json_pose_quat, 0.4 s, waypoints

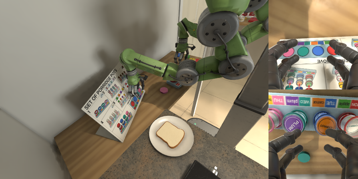R 347 -88 133, 0 0 -100, -1 100 0, 46, tips 19 -30 146, 18 31 147, -18 30 146, -18 -30 146. L 401 338 114, -6 -3 -100, -35 94 0, 60, tips 19 38 146, 18 -38 146, -18 -37 146, -18 38 146. Base. Camera -73 696 673, 61 -43 -67, -69 -71 -17
{"right": {"position": [0.347, -0.088, 0.133], "rotation": [0.001, 0.003, -1.000, -0.002], "gripper": 0.046, "thumb": [0.019, -0.030, 0.146], "index": [0.018, 0.031, 0.147], "middle": [-0.018, 0.030, 0.146], "ring": [-0.018, -0.030, 0.146]}, "left": {"position": [0.401, 0.338, 0.114], "rotation": [0.034, 0.178, -0.983, 0.008], "gripper": 0.060, "thumb": [0.019, 0.038, 0.146], "index": [0.018, -0.038, 0.146], "middle": [-0.018, -0.037, 0.146], "ring": [-0.018, 0.038, 0.146]}, "base": [0.000, 0.000, 0.000]}

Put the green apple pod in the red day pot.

{"right": {"position": [0.408, -0.224, 0.102], "rotation": [0.000, 0.003, -1.000, 0.001], "gripper": 0.044, "thumb": [0.018, -0.031, 0.146], "index": [0.018, 0.031, 0.146], "middle": [-0.018, 0.031, 0.146]}, "left": {"position": [0.402, 0.338, 0.114], "index": [0.018, -0.038, 0.147]}}
